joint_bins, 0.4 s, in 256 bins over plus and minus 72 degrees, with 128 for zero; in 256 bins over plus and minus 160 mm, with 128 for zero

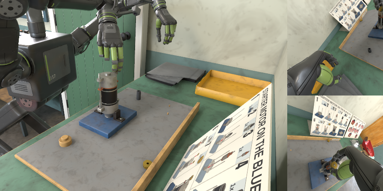R joints 146 19 -115 97 109 -105 121, 433 -134 206, 1 0 -100, 49 -87 1, 17, tips 15 32 124, 24 63 125, 6 65 124, -10 43 56, -22 42 51. L joints -41 138 62 77 129 -69 -10, 529 211 239, 0 0 -100, -76 65 0, 33, tips 15 -23 125, 24 -70 125, 6 -71 125, -10 -40 66, -22 -39 59. Torso joints 256. Base. Camera 678 -728 427, -21 87 -46, 96 26 5

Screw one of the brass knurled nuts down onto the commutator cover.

127 146 137 145 114 148 87 62 128 119 130 129 134 129 128 133 129 128 128 128 128 128 128 128 128 128 128 128 128 128 86 128 128 128 128 128 128 128 128 128 128 128 128 128 128 128 128 128 128 128
